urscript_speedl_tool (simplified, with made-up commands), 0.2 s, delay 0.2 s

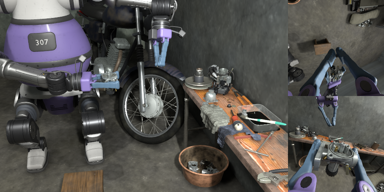R -114 405 1026, 100 1 9, 9 -1 -100, 84. L 50 363 1079, -5 91 -41, 45 -34 -83, 3. Camera 615, -1 42 91, 100 3 0

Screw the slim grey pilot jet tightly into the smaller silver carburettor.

right: speedl(in_tool([0.000, 0.000, 0.000, 0.00, 0.00, 0.00]), a=5)
right: rq_move(65)
left: speedl(in_tool([-0.127, 0.063, -0.024, 0.04, -0.06, 1.62]), a=5)
left: rq_move(254)
